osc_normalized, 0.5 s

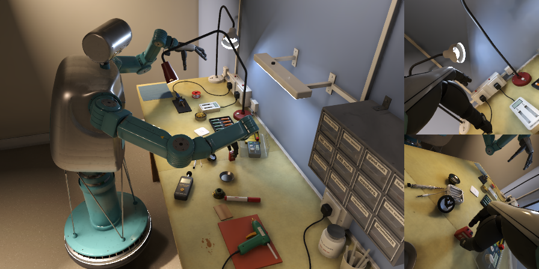R 605 -257 47, 8 2 -100, -11 99 1, 20, tips 15 22 125, 15 71 126, 6 43 74. L 572 249 255, 39 0 -92, -92 0 -39, 96, tips 15 12 123, 21 -106 124, 4 -106 125. Camera 177 -1290 910, 22 79 -57, 96 -27 0

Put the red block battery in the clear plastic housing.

[0.001, 0.002, -0.033, 0.000, 0.000, 0.000, 0.72, -0.001, 0.044, 0.000, 0.001, -0.045, 0.000, 0.000, 0.000, 0.000, 0.000, 0.000, 0.000, 0.000, 0.000, 0.000, -1.00, 0.000, 0.000, 0.000, 0.000, 0.000, 0.000, 0.000, 0.000, 0.000]
